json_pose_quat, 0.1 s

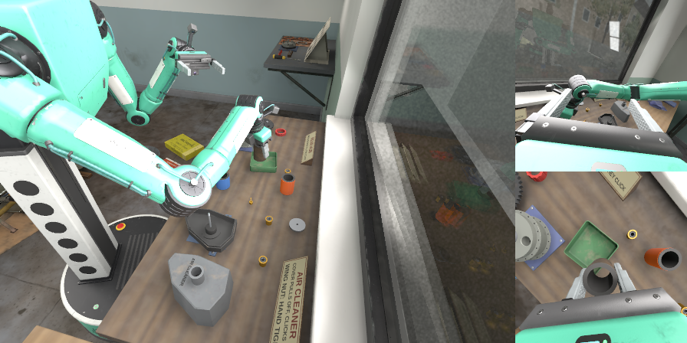R 624 20 843, 22 16 -96, 60 -80 0, 49. L 449 106 1117, 44 -90 -7, -89 -44 14, 110. Camera 478 -768 1414, 13 75 -64, 99 -15 2
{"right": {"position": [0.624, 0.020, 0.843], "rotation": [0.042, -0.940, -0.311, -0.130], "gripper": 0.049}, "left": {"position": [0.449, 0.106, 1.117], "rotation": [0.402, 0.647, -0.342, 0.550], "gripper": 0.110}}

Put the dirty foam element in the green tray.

{"right": {"position": [0.648, 0.051, 0.827], "rotation": [0.050, -0.926, -0.350, -0.131], "gripper": 0.039}}
